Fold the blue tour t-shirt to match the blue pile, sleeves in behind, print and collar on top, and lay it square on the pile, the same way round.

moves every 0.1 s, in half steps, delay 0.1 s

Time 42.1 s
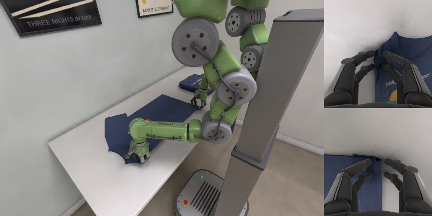C534 R556663492483597514574522436030t519477647i518523647m482523647r482477647e594591412 L458663378483597515426477563019t519518646i518482647m482483646r482518646e543591354

R500500500t500494500i500506500m500506500r500494500 L500500500t500507500i500492500m500492500r500508500
Lt500509500i500490500m500490500r500510500
hold
Li500495500r500505500
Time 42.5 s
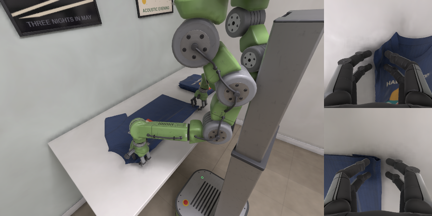C534 R556663492483597514574522436040t519472647i518528647m482528647r482472647e594591412 L457663378483597515426478564036t519526646i518474647m482474646r482526646e543591354

hold
Lt500501500i500499500r500501500
R500494500500500498500t500496500i500504500m500504500r500495500 L502494500498500498500t500504500i500496500m500496500r500504500
R500486500498500496500 L500486500496500496500
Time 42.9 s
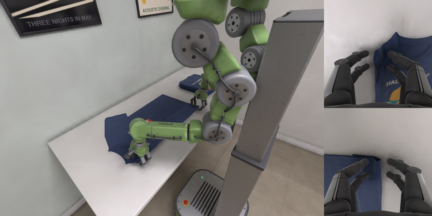C534 R556663492483598514574522436043t519471647i518529647m482529647r482471647e594591412 L458663378483598514426478564043t519530646i518470647m482470646r482530646e543591354

R498476500493500493500m500504500 L498476500495500492500
R498470502491500491500 L496468502493500491500
R493462507491500491500i500501500 L493462507491500491500i500499500
R485456512493500491500 L485458512493500491500
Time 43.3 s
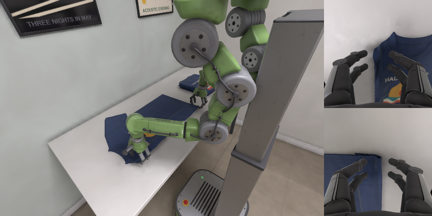C534 R555655493490599508575513435049t519468647i518532647m482533647r482467647e593591417 L457655379490599508425487565049t519533646i518467647m482467646r482532646e538591354

R478462519495500492500 L478462519495500492500
R472474523 L472474523
R467482528498500498500 L467482530498500498500
R462482534498500498500 L460482535498500498500
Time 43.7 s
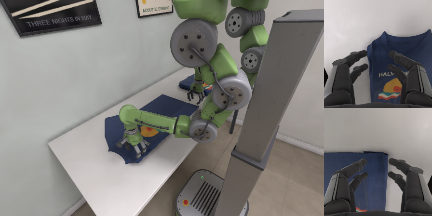C534 R548650499493600507575510435049t519468647i518533647m482533647r482467647e590591425 L450650385493600506425491565049t519533646i518467647m482467646r482532646e529591356

R454482539498500498500 L454480539
R449482544498500498500 L448482542500500498500
R443482547498500498500 L445484548498500496500
R441486549498500498500 L441486551498500496500
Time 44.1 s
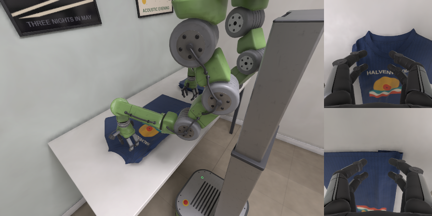C534 R537646508495600504575507435049t519468647i518533647m482533647r482467647e582591439 L439646395495600504424493565049t519533646i518467647m482467646r482532646e515590361

R439490551498500498500 L440490553
R440494553498500498500 L439494551498500498500
R439498551498500498500 L439498551498500498500
R441502551498500498500 L441502551498500498500
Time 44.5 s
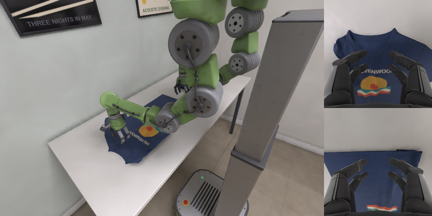C534 R525646519497600502576504435049t519468647i518533647m482533647r482467647e571588454 L427646405497600502424496565049t519533646i518467647m482467646r482533646e498587370

R443506549500500498500 L443506551500500498500
R445508546500500498500 L445508548500500498500
R450512542 L450512542
R454512537500500500500 L454514539500500500500
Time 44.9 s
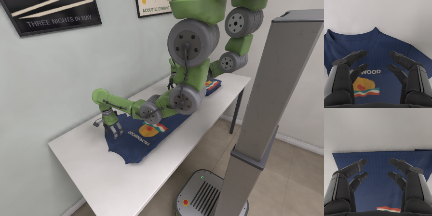C534 R512648529499600501576501435049t519468647i518533647m482533647r482467647e560583467 L415648416499600501424499565049t519533646i518467647m482467646r482533646e484582378

R461512532500500500500 L461514532498500500500
R467512528500500500500 L467510528
R480508518500500500500 L480508518500500500500
R493502507 L493502507
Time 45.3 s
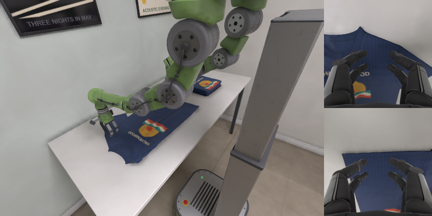C534 R505651536500600500576500435049t519468647i518533647m482533647r482467647e553578475 L407651422500600499424501565049t519533646i518467647m482467646r482533646e474577385

hold
hold
hold
R502498498
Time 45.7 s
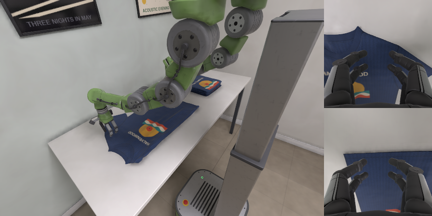C534 R505651535500600500576500435049t519468647i518533647m482533647r482467647e553578475 L407651422500600500424500565049t519533646i518467647m482467646r482533646e474577385

R500500500 L500500500
R500508498 L500508500
R500518498 L500518498
R500524498 L500524496
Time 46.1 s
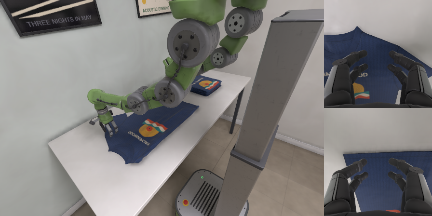C534 R505653535500600500576500435049t519468647i518533647m482533647r482467647e552578475 L407653422500600500424500565049t519533646i518467647m482467646r482533646e474577385

R500526498 L500528496
R500532496 L500532496
R500534496 L500534496
R500532496 L498530496
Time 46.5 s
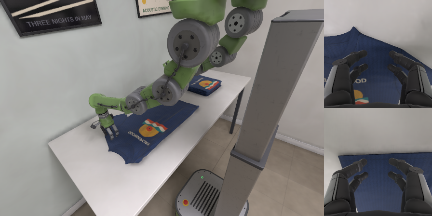C534 R504660535500600500576500435049t519468647i518533647m482533647r482467647e551578476 L406660422500600500424500565049t519533646i518467647m482467646r482533646e472577386

R500528498 L500528496
R500524498 L500524496
R500518496 L500518498
R502508498 L502508498
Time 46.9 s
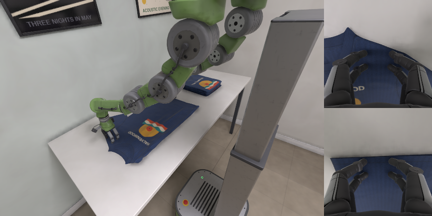C534 R503666535500600500576500435049t519468647i518533647m482533647r482467647e550578478 L405666422500600500424500565049t519533646i518467647m482467646r482532646e469576387

Rt500501500i500499500m500498500r500502500 Li500501500
R506504495t500506499i500492499m500492499r500508499 Lt500493499i500511499m500510499r500490499
R506504495t500512497i500484496m500484496r500516496 L506502495t500484496i500522494m500522494r500478494
R506504495t500520494i500473491m500473491r500527491 Lt500474491i500536486m500536486r500463486
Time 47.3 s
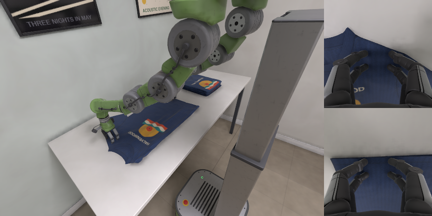C534 R504666535500600500576500435037t519473646i518526646m482526646r482474646e550578478 L406666421500600500424500565033t519526645i518476645m482476645r482524645e470576387

R508502495t500522493i500471489m500471489r500530489 L506500495t500473490i500536483m500536484r500463483
R508498495t500513497i500484495m500484495r500517495 L506498495t500486496i500518494m500518494r500482494
R506496495t500503500i500496500m500496500r500504500 L507498493t500493499i500508499m500510498r500490498
R505498493t500497502i500503503m500501502r500498502 L507498493t500499501i500501502m500503501r500497501
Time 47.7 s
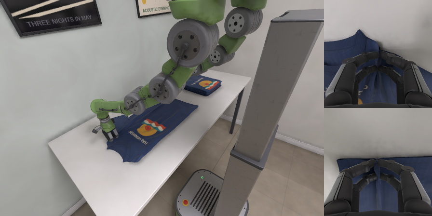C534 R505667534500600500576500435002t519489642i518507640m482509641r482492641e551579477 L406666421500600500424500565001t519511642i518494640m482492641r482508641e471578386

R505498493t500492503i500510505m500508504r500491504 L507500493t500506503i500490505m500493504r500507504
R506498495t500489504i500515506m500513505r500486505 L508502495t500511504i500483506m500486505r500514505
R506498495t500492503i500511504r500489504 L506502495t500509504
R506500495t500495502m500506502r500494502 L506500495m500491503r500511503
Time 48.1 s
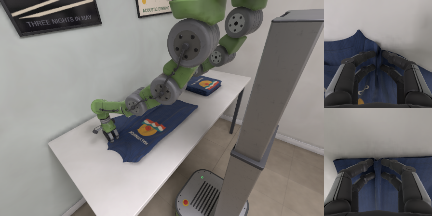C534 R505666533500600500576501435024t519479646i518519646m482520646r482480646e552580476 L407666420500600500424500565024t519521646i518481646m482481646r482519646e472578385

R506502495t500501501i500501501m500500501r500500501 L507502493i500497501m500497501r500504501
R506502495t500508498i500489497m500489497r500511497 L508502495t500495498i500508498m500507498r500492498
R505502493t500518493i500475490m500475490r500526489 L508502495t500486495i500519493m500518493r500480493
R505502493t500528485i500461477m500461477r500539477 L508502495t500477490i500532485m500531485r500468485
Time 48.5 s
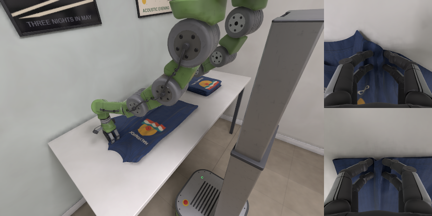C534 R506666533500600500576500435007t519487644i518509643m482510643r482489643e553581475 L408666419500600500424500565013t519516645i518487644m482487644r482513644e473579384

R506500495t500525486i500467478m500466478r500534478 L506500495t500471484i500538475m500538475r500461475
R508498495t500520490i500473484m500472483r500529483 L506498495t500477487i500531481m500533480r500467479
R507498493t500522488i500470480m500468480r500532480 L507498493t500475486i500532479m500534478r500465477
R507498493t500525485i500466475m500465475r500536475 L509498493t500474484i500535476m500537475r500463474
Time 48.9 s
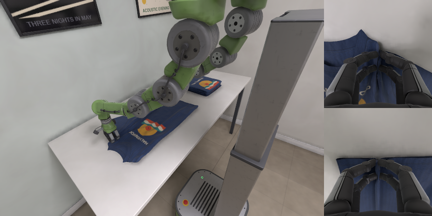C534 R507666532500600500576500435000t519491643i518506642m482508642r482492642e554582474 L409667419500600500424500565001t519510643i518494642m482492643r482508643e474580383

R509498493t500526484i500465474m500463474r500537474 L509498493t500472483i500536474m500538473r500462472
Rr500538473 Lr500461472
Rm500463473 Lm500538472r500461471
R502500498i500464474 Li500536473
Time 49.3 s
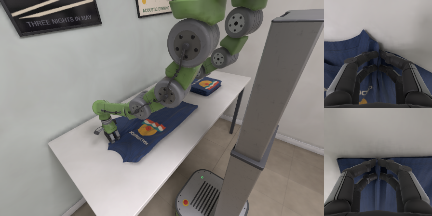C534 R508666531500600500576500435000t519491643i518506642m482508643r482492643e555583473 L410666418500600500424500565001t519510644i518494642m482492643r482509643e475581383

Rt500526484
hold
Ri500464473
hold
R502498498
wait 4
Re496496504 Le500508500
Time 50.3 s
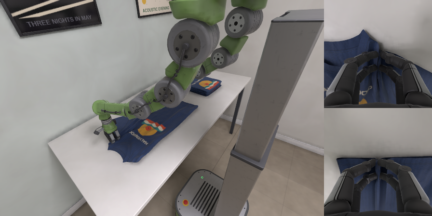C534 R508666531500600500576500435000t519491643i518505642m482508642r482492643e555583472 L410666418500600500424500565001t519510644i518494642m482492643r482509643e475581383

hold
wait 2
R502498498
hold
hold
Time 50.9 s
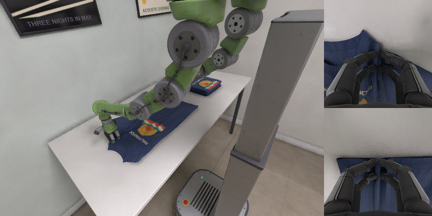C534 R508666531500600500576500435000t519491643i518505642m482508642r482492643e555583472 L410666418500600500424500565001t519510644i518494642m482492643r482509643e476583383

R504488498 L504488496
R508476497 L505478493502500502500
R509472495502500502500 L505472491
R509472493502500504500 L509472491502500502500
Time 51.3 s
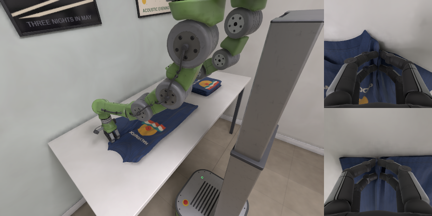C534 R509663531499600501576501435000t519491643i518505642m482508642r482492643e556583470 L410663417499600501424499565001t519510644i518494642m482492643r482509643e478584381

R517470486502500504500t500527483 L517468486502500504500
R522468481 L524468481502500504500
R528466477502500502500 L528466479
R530464477502500504500 L528464477502500502500
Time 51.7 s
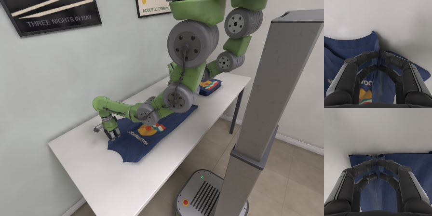C534 R514655527496600503576505435000t519491643i518505642m482508642r482492643e562586464 L415655413496600503424495565001t519510644i518494642m482492643r482509643e485587377

R529464475502500504500m500462473 L529464475502502504500
R531462474502500502500 L531462472502502504500
R533460472502500502500 L531460472502500504500
R533458472502500504500r500538472 L531458472504500502500
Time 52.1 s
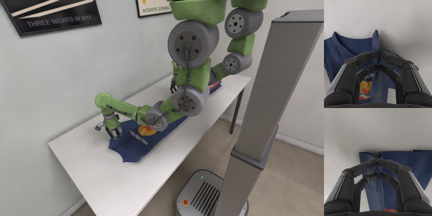C534 R519648522494600505575508435000t519491643i518505642m482508643r482492643e569588456 L421648408493600505425492565001t519510644i518494642m482492643r482509643e494589371

R533456470502500504500m500462472 L535458470504500502500
R535456470502500504500 L535456470502500504500
R535458470505500506500 L535456470505500506500
R533458472507500507500 L535454470507500507500
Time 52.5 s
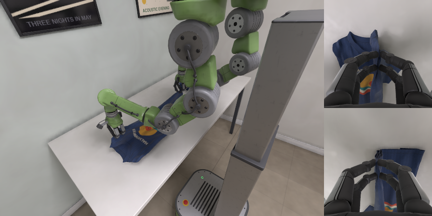C534 R526638516490599509575513435000t519491643i518505642m482508643r482492643e576588447 L428639402490599508425487565001t519510644i518494642m482492643r482509643e504590366

R529464475507500507500 L537454468507500507500
R526470479505500508500 L537456468505500508500t500471482
R522474481505500508500 L537456470505500508500i500536473
R520474482507500507500 L535456470507500507500r500460471
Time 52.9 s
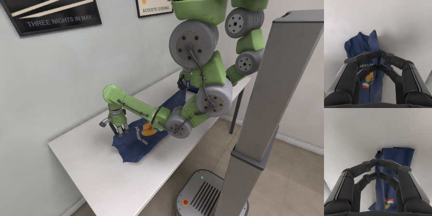C534 R532631510484598514574522436000t519491643i518505642m482508643r482492643e582588439 L436627395483598514426478564000t519510644i518494642m482492643r482509643e514590361

R520474482507500507500 L533458470507500505500
R522474481505500508500 L533458472507500505500
R520476482505500508500 L533460472505500508500r500460470
R520476482507500507500 L533462472505500508500i500537473
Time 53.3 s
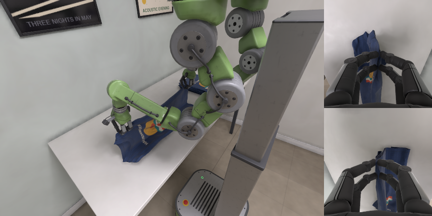C534 R536626507479596518573528437000t519491643i518505642m482508643r482492643e586588432 L442620390478596518427472563000t519510644i518494642m482492643r482508644e524589357

R520478484507500505500 L531464474507500505500
R516478484505500506500 L530464477507500505500
R515480486505500506500 L526466477505500506500m500539471
R515482486505500506500 L524468479505500506500
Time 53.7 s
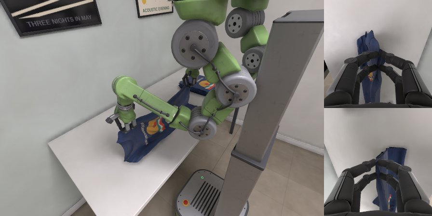C534 R539621504475594522571533438000t519491643i518505642m482507643r482492643e589588426 L448612385474594522429466561000t519511644i518494642m482492643r482508644e532587356

R500500500500500500500 L500500500500500500500
hold
L500500500
hold
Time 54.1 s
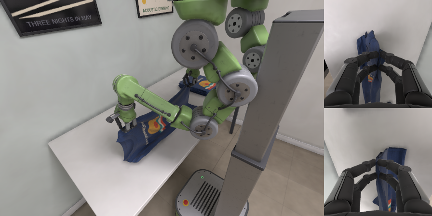C534 R539622504475594522571533438000t519491643i518505642m482507643r482492643e589588426 L448612385474594522429466561000t519511644i518494642m482492643r482508644e532587356

hold
hold
hold
hold
hold
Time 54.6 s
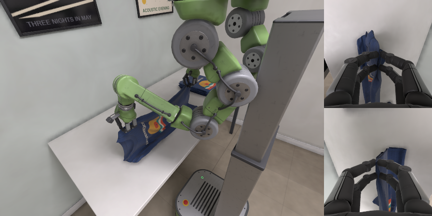C534 R539622504475594522571533438000t519491643i518505642m482507643r482492643e589588426 L448612385474594522429466561000t519511644i518494642m482492643r482508644e532587356

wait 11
R500498500
R498498502 L498498502 B499500500
R496498504 L496498504 B497500500
R492498505 L492498505 B494500500
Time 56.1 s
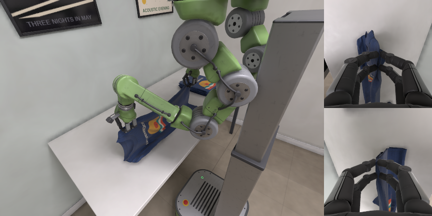C534 R538622505475594522571533438000t519491643i518505642m482507643r482492643e589588427 L448612385474594522429466561000t519511644i518494642m482492643r482508644e531587356

R491498507 L491498507 B492500500
R491498509 L489496509 B491500500
R487498511 L487498511 B490500500
R483498514 L483498514 B488500500
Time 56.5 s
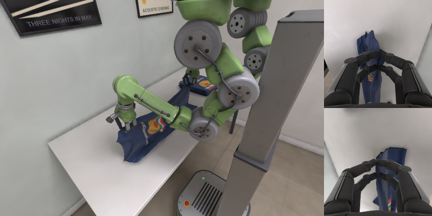C534 R539621504475594522571533438000t519491643i518505642m482507643r482492643e590588428 L448612385474594522429466561000t519511644i518494642m482492643r482508644e531587354

R480498516 L482500516 B487500500
R480498518 L480498516 B486500500
R480500518 L478498517 B485500500
R478498519 L478498519 B485500500
